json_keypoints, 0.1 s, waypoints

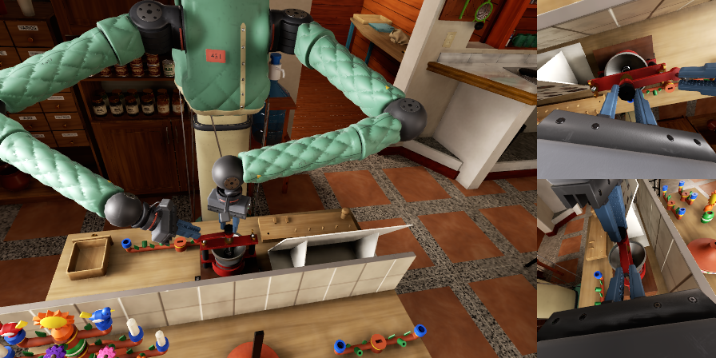R 635 -154 255, 0 82 -57, 100 0 0, 11. L 633 -56 264, 0 0 -100, -45 -89 0, 27. Base. Camera 1236 -127 975, -73 21 -65, 21 97 9
{"right": {"points": [634.5, -252.3, 323.3, 619.6, -153.8, 254.7, 650.1, -153.9, 254.7]}, "left": {"points": [633.1, -55.8, 383.7, 622.1, -76.6, 263.7, 643.2, -34.6, 263.7]}, "base": [0.0, 0.0, 0.000]}

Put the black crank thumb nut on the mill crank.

{"right": {"points": [634.4, -252.2, 323.3, 619.7, -153.7, 254.6, 650.1, -153.8, 254.7]}, "left": {"points": [632.7, -55.4, 383.7, 618.3, -66.5, 263.7, 647.7, -44.8, 263.7]}, "base": [0.1, 0.1, 0.001]}
